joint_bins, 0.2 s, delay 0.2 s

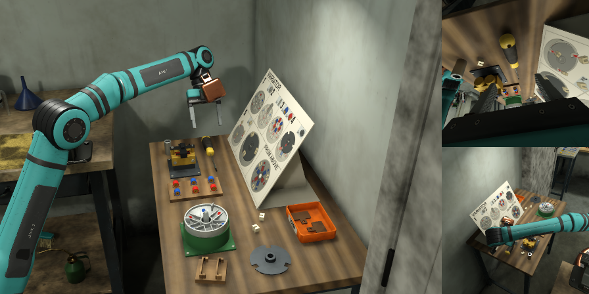R joints -53 30 62 -28 108 124, 634 587 103, 14 -54 -83, 97 25 0, 80. Camera 748 -791 826, -4 86 -51, 100 4 -2

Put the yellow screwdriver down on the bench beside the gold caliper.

128 128 128 128 128 128 185
